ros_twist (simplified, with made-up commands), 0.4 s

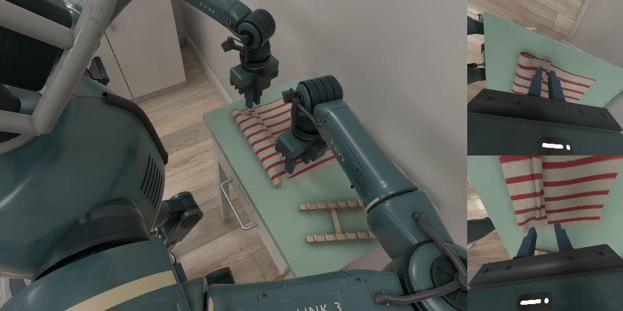R 427 -49 164, 2 0 -100, 100 9 2, 36. L 437 169 158, 2 0 -100, 99 10 2, 14. Base. Camera 148 -279 705, 25 49 -84, 88 -47 -1

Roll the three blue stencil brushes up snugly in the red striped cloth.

right_twist: {linear: {x: 0.025, y: -0.205, z: 0.049}, angular: {x: 0.01, y: -0.47, z: -0.13}}
right_gripper: {position: 0.036}
left_twist: {linear: {x: -0.053, y: -0.105, z: 0.027}, angular: {x: -0.01, y: 0.01, z: -0.13}}
left_gripper: {position: 0.014}
cmd_vel: {linear: {x: 0.000, y: 0.000}, angular: {z: 0.000}}
